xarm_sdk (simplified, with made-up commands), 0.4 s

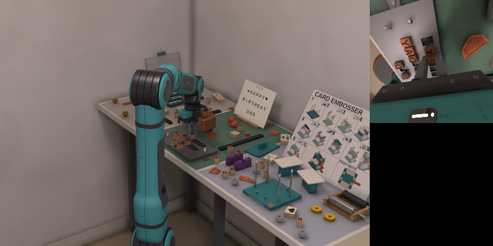R 560 166 836, 0 1 -100, 93 -36 0, 19. Camera -1311 -1061 1904, 75 51 -41, 56 -83 0
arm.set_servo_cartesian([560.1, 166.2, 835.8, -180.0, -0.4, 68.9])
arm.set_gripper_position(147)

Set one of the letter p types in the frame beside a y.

arm.set_servo_cartesian([561.9, 165.3, 834.3, -179.9, -0.2, 68.8])
arm.set_gripper_position(0)
